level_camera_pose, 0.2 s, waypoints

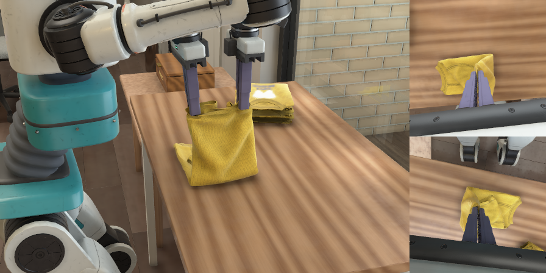R -27 455 1118, 9 100 2, -29 1 96, 4. L 89 455 1151, 0 100 -1, 29 0 -96, 5. Base. Camera 638, 0 43 90, 100 0 0
R493614529509600502471501596004 L522614538500600499529500404005 B500500500

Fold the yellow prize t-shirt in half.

R494614527509600502472501596000 L523614534501600500526499403006 B500500515
